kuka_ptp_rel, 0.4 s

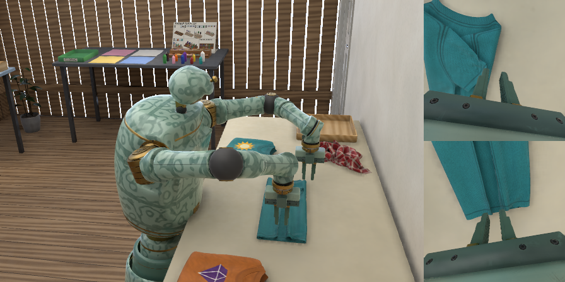R joints 123 20 -118 100 -97 79 -49, 501 -75 71, 0 0 -100, 99 16 0, 20. L joints 103 49 -91 99 123 -107 3, 535 257 75, -1 0 -100, 99 15 -1, 22. Torso joints 221. Base. Camera 745 -1338 919, -33 86 -40, 94 35 -3

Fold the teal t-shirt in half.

R: PTP_REL {A1 0.84, A2 2.33, A3 0.48, A4 3.55, A5 -1.14, A6 -0.21, A7 10.73}
L: PTP_REL {A1 0.11, A2 -2.41, A3 1.19, A4 -0.41, A5 1.14, A6 -1.82, A7 -6.17}
